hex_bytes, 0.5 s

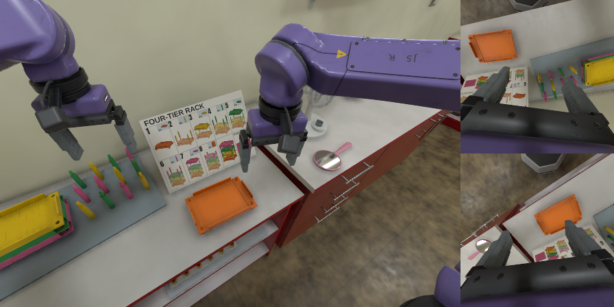R 81 328 286, 0 100 -1, -98 0 -18, 94. L -252 287 284, 0 100 -1, -98 0 -18, 94. Base. Head -10 46. Camera 697, 0 73 68, 100 0 0

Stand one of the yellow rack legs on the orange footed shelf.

80480C7FB80080080000080480D7FC8008008000008E87FC6CC800800
